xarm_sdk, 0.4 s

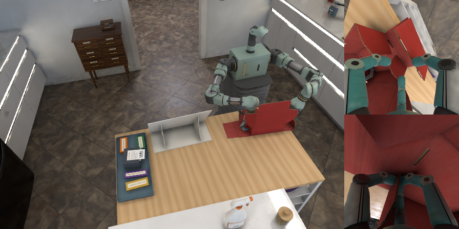R 563 -211 3, 21 -1 -98, 7 100 0, 4, tips 0 -19 129, 4 -3 132, -5 -3 132. L 567 63 86, -3 -37 -93, 9 92 -37, 49, tips 0 32 133, 29 -16 134, -28 -16 134. Base. Camera 1558 -893 1370, -69 9 -72, 21 97 -8
right.set_servo_cartesian([562.7, -211.2, 3.2, 179.9, 12.3, 176.0])
right.set_gripper_position(25)
right.move_thumb(0.0, -19.1, 129.2)
right.move_index(4.1, -3.3, 132.1)
right.move_middle(-4.9, -3.3, 132.4)
left.set_servo_cartesian([567.4, 62.8, 85.6, -158.3, 0.3, 174.3])
left.set_gripper_position(292)
left.move_thumb(0.0, 31.9, 132.9)
left.move_index(28.6, -16.2, 133.6)
left.move_middle(-28.2, -16.2, 133.7)
base.move(0.0, 0.0, 0.0)

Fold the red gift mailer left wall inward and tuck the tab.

right.set_servo_cartesian([562.5, -212.1, -10.2, 180.2, 11.9, 175.9])
right.set_gripper_position(112)
right.move_thumb(0.0, -5.4, 122.2)
right.move_index(-21.0, -12.5, 108.0)
right.move_middle(21.4, -11.7, 109.0)
left.set_servo_cartesian([574.0, 115.2, 94.2, -160.5, 0.2, 174.2])
left.set_gripper_position(497)
left.move_thumb(0.0, 57.0, 147.0)
left.move_index(39.2, -22.7, 146.1)
left.move_middle(-39.5, -22.7, 146.2)
base.move(0.0, 0.1, 0.0)
